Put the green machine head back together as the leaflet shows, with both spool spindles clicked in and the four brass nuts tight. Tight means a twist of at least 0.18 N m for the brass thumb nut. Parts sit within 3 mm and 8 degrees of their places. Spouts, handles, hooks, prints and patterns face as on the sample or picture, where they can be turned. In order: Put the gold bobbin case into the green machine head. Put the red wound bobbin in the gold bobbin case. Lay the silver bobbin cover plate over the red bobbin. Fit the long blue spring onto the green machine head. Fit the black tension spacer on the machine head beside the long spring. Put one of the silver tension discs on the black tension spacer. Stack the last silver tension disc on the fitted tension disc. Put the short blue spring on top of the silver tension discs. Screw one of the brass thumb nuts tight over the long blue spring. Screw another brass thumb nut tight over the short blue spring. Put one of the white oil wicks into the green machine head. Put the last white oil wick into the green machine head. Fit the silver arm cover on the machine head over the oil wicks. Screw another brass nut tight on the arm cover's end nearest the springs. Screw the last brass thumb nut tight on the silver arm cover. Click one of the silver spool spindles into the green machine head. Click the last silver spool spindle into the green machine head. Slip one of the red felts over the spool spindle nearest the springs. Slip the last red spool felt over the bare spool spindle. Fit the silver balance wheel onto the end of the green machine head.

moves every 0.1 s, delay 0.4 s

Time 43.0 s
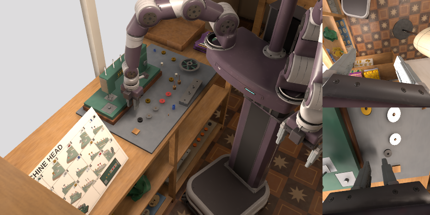C547 R469787521499600500583500444029e488662525 L596703393500600500560500420094e613605447

R549504512
R544504511
R537503510
R527502507
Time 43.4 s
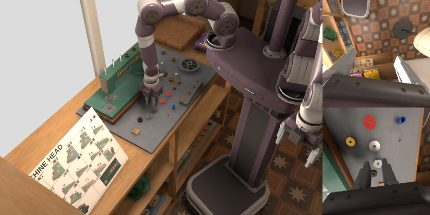C547 R488789526500600500583500444029e490662526 L596703393500600500560500420094e613605447

R517501504
R510501503
hold
hold
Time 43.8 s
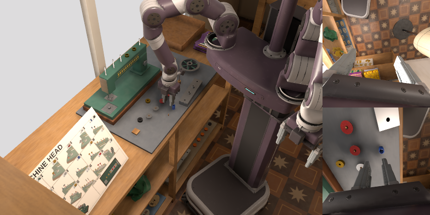C547 R510791531500600500583500444029e491666529 L596703393500600500560500420094e613605447

hold
hold
hold
hold
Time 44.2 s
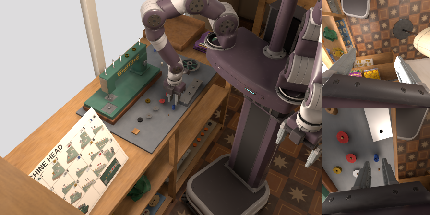C547 R515792532500600500583500444029e492669529 L596703393500600500560500420094e613605447

R500500501
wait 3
R501502500
R501506500
R502511500
R502515500
R501514500
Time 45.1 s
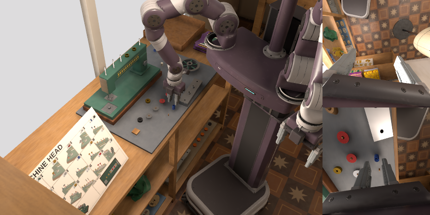C547 R515792532500600500583500444029e492669529 L596703393500600500560500420094e613605447

R501512501
R501509501
R500506500
R500503500
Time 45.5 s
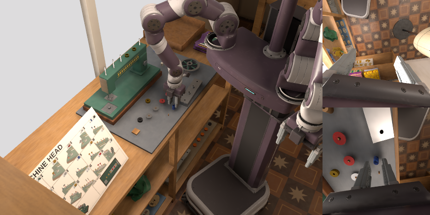C547 R515796532500600500583500444029e491674529 L596703393500600500560500420094e613605447

hold
hold
R501499500500500501472
hold
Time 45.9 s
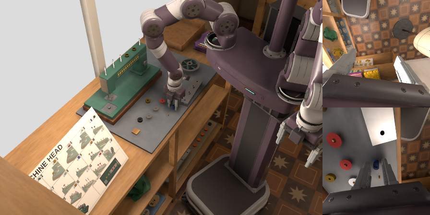C547 R515801532500600500583500444029e491678529 L596703393500600500560500420094e613605447

R501500501
hold
hold
hold
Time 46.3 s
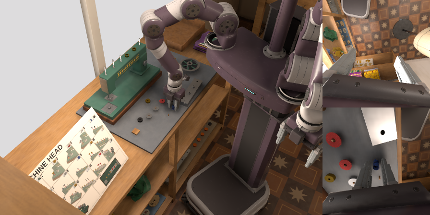C547 R515802532500600500583500444014e491679529 L596703393500600500560500420094e613605447

R501495501
R500489501
R498482500
R496476501
R486474502
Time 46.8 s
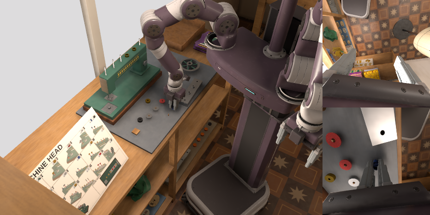C547 R515801532499600500583501444013e491679529 L596703393500600500560500420094e613605447

R476474503
R467473504500499499500
R461470504
R459468504
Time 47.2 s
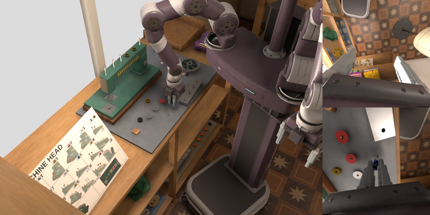C547 R514794532499600500583501445013e491671530 L596703393500600500560500420094e613605447

R458468504
R458468504
R459468504
R459467504
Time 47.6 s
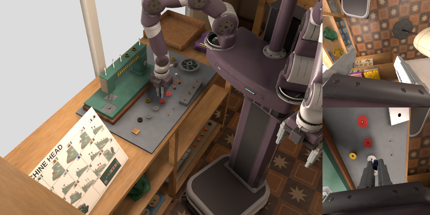C547 R498780534500600500584500445013e493655533 L596703393500600500560500420094e613605447

R459467504
R459468504
R459468504
R459468504
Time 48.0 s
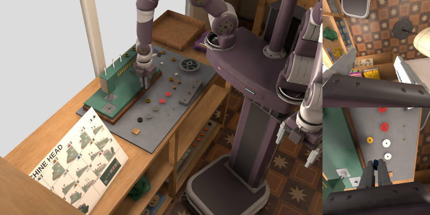C547 R481768535500600500584500445013e496642536 L596703393500600500560500420094e613605447

R459468504
R460468504
R462469504
R467474504
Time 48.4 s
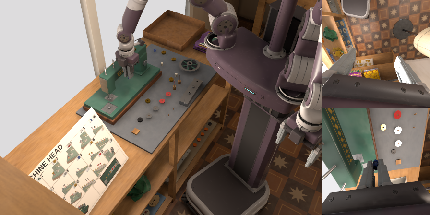C547 R463754537500600499584499445013e497636538 L596703393500600500560500420094e613605447

R473479503
R481486502
R489494501
R495502501
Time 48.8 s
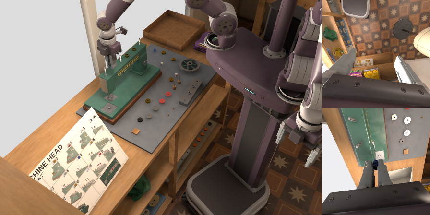C547 R442739539500600499584499445013e496636539 L596703393500600500560500420094e613605447

R499506500
R501505500
hold
hold
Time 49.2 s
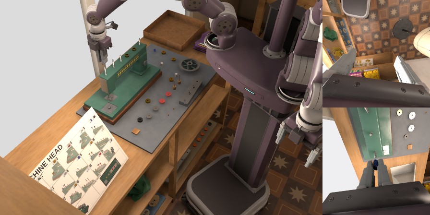C547 R434734540500600499584499445013e493639539 L596703393500600499560500420094e613605447

hold
hold
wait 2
R502498499
hold
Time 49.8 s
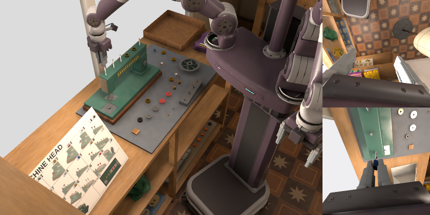C547 R434736540500600499584499445013e492640539 L596703393500600499560500420094e613605447

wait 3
R502500502501500500500
R503501503
R503501502501501500500
R503501502
R502502501
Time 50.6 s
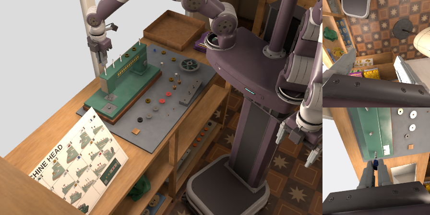C547 R434736539500600499584499445013e492640539 L596703393500600499560500420094e613605447

R501503501
R501504501
R501504500
R501504500
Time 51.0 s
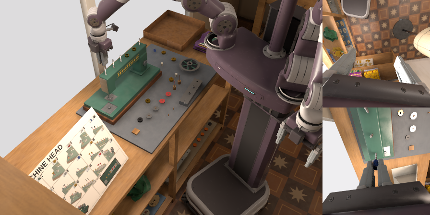C547 R435737540500600500583500445013e492640539 L596703393500600499560500420094e613605447

R502504500
R502504500
R501504500
R501504500
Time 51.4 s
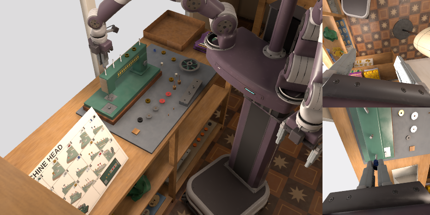C547 R435739541500600501583500445013e492642539 L596703393500600499560500420094e613605447

R501504500
R501504500
R501504501
R502504501
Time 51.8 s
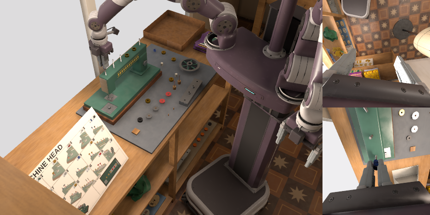C547 R435742541500600501583500445013e491643539 L596703393500600499560500420094e613605447

R502504500
R501504500
R501504500
R501504500
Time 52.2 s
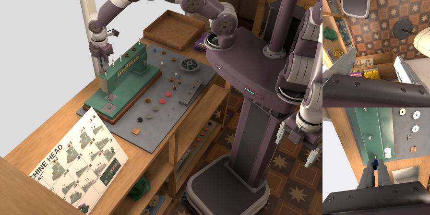C547 R435744541500600501583500445013e490644539 L596703393500600499560500420094e613605447

R501504500
R501504500
R502504500
R502504500
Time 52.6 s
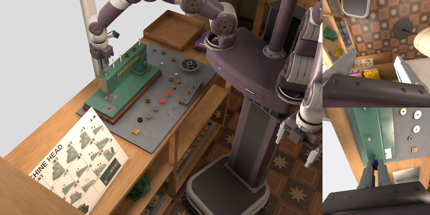C547 R435746541500600501583500445013e490646539 L596703393500600499560500420094e613605447

R501504500
R501503500
R501503501
hold
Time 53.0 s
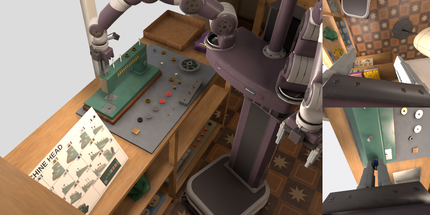C547 R435749541500600501583500445013e489647539 L596703393500600499560500420094e613605447

hold
hold
R502499500500500500511
hold
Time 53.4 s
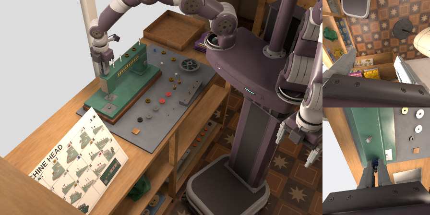C547 R435750541500600501583500445013e489648539 L596703393500600499560500420094e613605447

hold
hold
R501498500
R501494500
